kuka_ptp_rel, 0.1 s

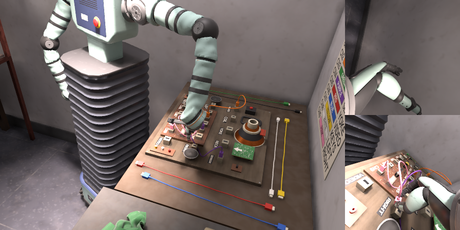R joints 5 93 -120 84 42 77 -17, -36 -553 880, -4 10 -99, 91 40 1, 2, tips 11 29 104, 15 48 106, 5 38 53. L joints -36 16 -38 55 27 91 99, 51 303 782, 94 1 35, -27 -61 74, 81, tips 13 10 103, 18 -89 104, 3 -90 105. Torso joints 391. Base. Camera -770 -1116 1613, 61 55 -56, 69 -72 4

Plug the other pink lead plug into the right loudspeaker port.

R: GRIP(0.0)
